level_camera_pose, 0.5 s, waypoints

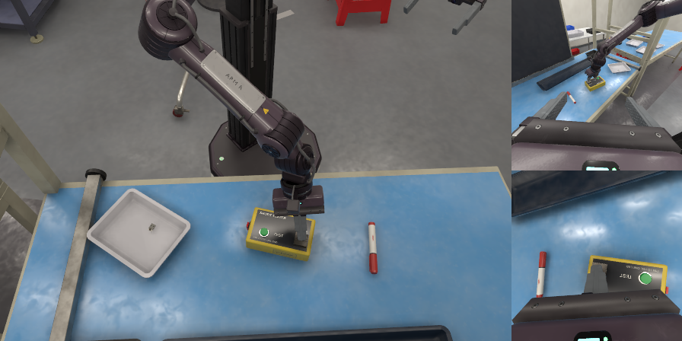R 113 839 388, 14 89 -42, -99 16 1, 0. L 390 509 753, -64 43 -63, -67 8 74, 110. Camera 923, 0 83 56, 100 -1 0
R528710347514589458401516501000 L597627438436543437433508574110

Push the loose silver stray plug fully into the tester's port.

R528712347516591461402517501000 L597627439436543437433508574110
